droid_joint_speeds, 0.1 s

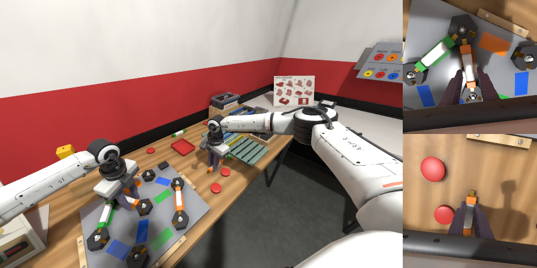R joints 88 41 -107 74 -87 72 -75, 548 -297 15, 0 0 -100, 96 29 0, 19. L joints 75 19 -84 76 -104 88 103, 521 82 36, 0 0 -100, 73 -69 0, 35. Torso joints 398. Base. Head -26 34. Camera 150 -38 545, 74 -36 -56, -43 -90 0

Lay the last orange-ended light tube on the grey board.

[0.27, -0.05, 0.11, 0.08, 0.11, 0.34, 0.18, 0.93, 0.22, 0.02, 0.13, 0.07, 0.17, 0.26, 0.03, 0.73, -0.002, 0.000, 0.000, 0.00, 0.00, 0.00]
